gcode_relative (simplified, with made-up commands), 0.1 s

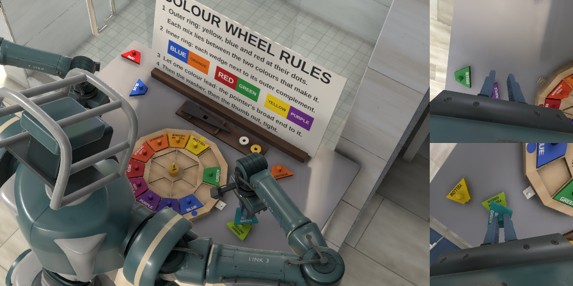R 334 -259 64, -3 -4 -100, 44 90 -4, 12. L 334 268 60, 0 1 -100, 17 -99 -1, 27. Base. Camera -296 -528 1401, 47 28 -83, 56 -83 4

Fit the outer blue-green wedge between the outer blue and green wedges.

T1 G91 G1 X1.8 Y19.5 Z1.1 A-0.3 B0.2 C7.2 S7.5
